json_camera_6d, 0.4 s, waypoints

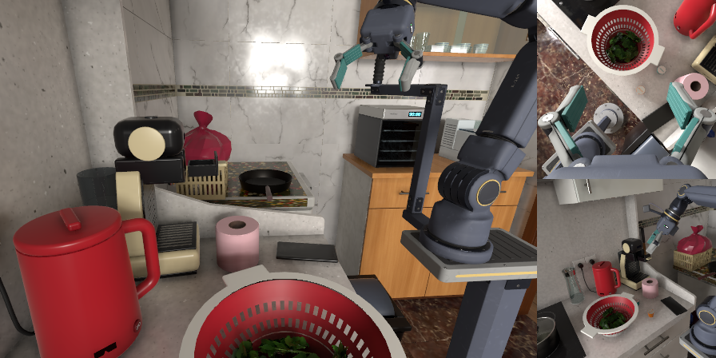R 153 -146 440, -39 90 -21, -80 -21 56, 95. Camera 412, 2 -95 -31
{"arm": {"position": [0.153, -0.146, 0.440], "rotation": [-0.460, -0.388, -0.799, -0.800, -0.210, 0.562], "gripper": 0.095}}

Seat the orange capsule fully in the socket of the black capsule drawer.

{"arm": {"position": [0.131, -0.019, 0.501], "rotation": [-0.287, -0.455, -0.843, -0.940, -0.036, 0.340], "gripper": 0.062}}
